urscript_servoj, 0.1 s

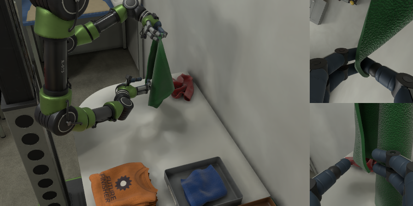R joints -36 -20 86 110 -42 -26, 385 81 227, 81 57 -14, 57 -82 0, 30, tips 0 -24 146, 12 23 147, -12 24 147. L joints 15 -8 114 65 -75 -139, 459 83 442, -1 -100 -5, 91 2 -42, 0, tips 0 4 141, 12 -7 144, -12 -6 144. Torso joints 837. Base. Camera 61 -1103 1152, 23 72 -65, 95 -30 0
servoj([-0.6223, -0.3536, 1.4929, 1.9130, -0.7376, -0.4472]) # right
rq_move(193) # right
set_thumb([0.000, -0.024, 0.146]) # right
set_index([0.012, 0.023, 0.147]) # right
set_middle([-0.012, 0.024, 0.147]) # right
servoj([0.2609, -0.1326, 1.9944, 1.1388, -1.3081, -2.4204]) # left
rq_move(255) # left
set_thumb([0.000, 0.004, 0.141]) # left
set_index([0.012, -0.007, 0.144]) # left
set_middle([-0.012, -0.006, 0.144]) # left
set_torso([0.837])
set_base([0.000, 0.000, 0.0000])

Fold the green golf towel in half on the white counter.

servoj([-0.6441, -0.3190, 1.4675, 1.9190, -0.7160, -0.4433]) # right
rq_move(194) # right
set_index([0.012, 0.024, 0.147]) # right
set_thumb([0.000, -0.016, 0.129]) # left
set_index([0.012, 0.011, 0.135]) # left
set_middle([-0.012, 0.011, 0.135]) # left
